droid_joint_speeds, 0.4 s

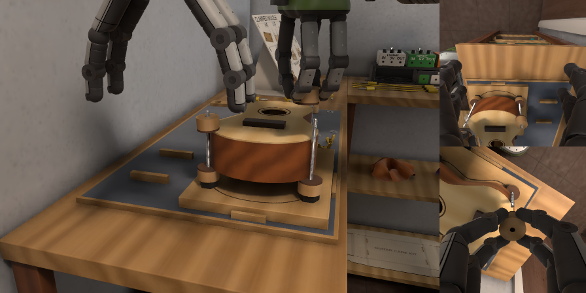R joints -56 17 42 57 114 155 50, 365 218 191, 0 0 -100, -50 86 0, 8, tips 19 -12 146, 18 12 146, -18 11 145, -18 -11 146. L joints 26 -5 74 48 69 -159 -137, 478 396 220, 0 0 -100, 100 0 0, 126, tips 18 71 147, 18 -71 147, -18 -71 147, -18 71 147. Torso joints 777. Base. Camera 324 726 293, 28 -90 -34, -95 -30 0

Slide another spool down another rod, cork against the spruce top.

[-0.03, -0.18, 0.01, 0.11, 0.13, -0.15, 0.16, 1.00, 0.000, 0.000, 0.000, 0.003, -0.001, 0.000, 0.003, 0.002, 0.002, 0.003, -0.001, 0.002, 0.00, 0.00, 0.00, 0.00, 0.00, 0.00, 0.00, 0.00, 0.000, 0.000, 0.000, 0.000, 0.000, 0.000, 0.000, 0.000, 0.000, 0.000, 0.000, 0.000, 0.001, 0.000, 0.000, 0.000]
